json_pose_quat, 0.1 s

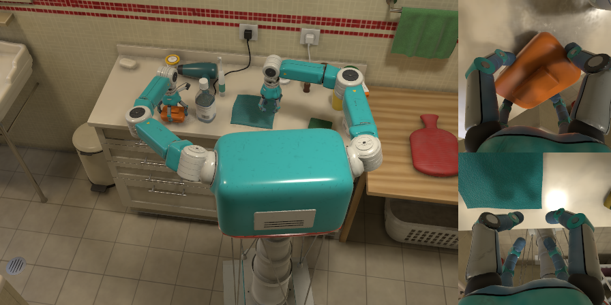R 482 -18 992, 0 1 -100, -85 -52 -1, 44, tips 0 -29 123, 28 0 123, 0 29 123, -28 0 123. L 557 395 907, -1 0 -100, -20 -98 0, 99, tips 0 56 123, 40 0 123, 0 -56 123, -40 0 123. Base. Camera -896 174 2379, 64 -1 -77, -4 -100 -3
{"right": {"position": [0.482, -0.018, 0.992], "rotation": [0.003, -0.872, 0.489, 0.000], "gripper": 0.044, "thumb": [0.000, -0.029, 0.123], "index": [0.028, 0.000, 0.123], "middle": [0.000, 0.029, 0.123], "ring": [-0.028, 0.000, 0.123]}, "left": {"position": [0.557, 0.395, 0.907], "rotation": [0.001, 0.995, -0.100, -0.005], "gripper": 0.099, "thumb": [0.000, 0.056, 0.123], "index": [0.040, 0.000, 0.123], "middle": [0.000, -0.056, 0.123], "ring": [-0.040, 0.000, 0.123]}, "base": [0.000, 0.000, 0.000]}

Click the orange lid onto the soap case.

{"right": {"gripper": 0.045}, "left": {"position": [0.557, 0.395, 0.898], "rotation": [0.001, 0.995, -0.101, -0.004], "gripper": 0.084, "thumb": [0.000, 0.036, 0.123], "index": [0.015, 0.000, 0.116], "middle": [0.000, -0.027, 0.121], "ring": [-0.015, 0.000, 0.116]}}
